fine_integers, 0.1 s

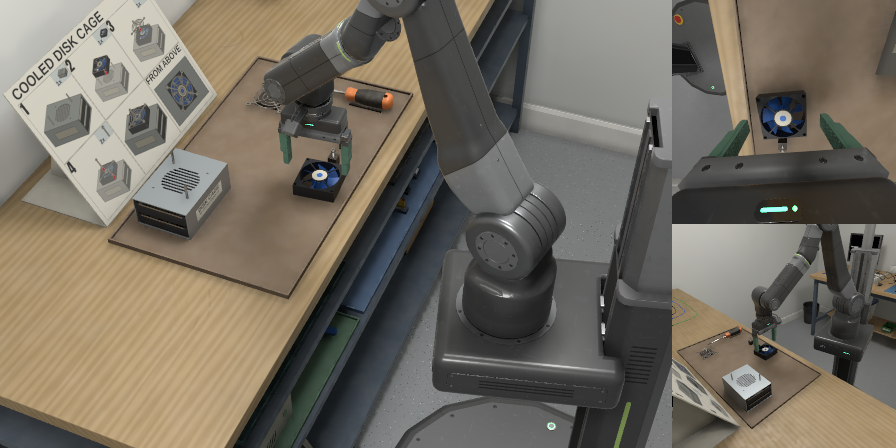R 419 -261 68, 0 0 -100, 99 -17 0, 102. Base. Camera 131 1134 1317, 13 -70 -70, -99 -15 -3
41949,-26132,6757,24001,20263,34,10200,0,0,0

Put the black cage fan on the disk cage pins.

41687,-26619,4264,24011,20260,30,10200,-6,-9,0
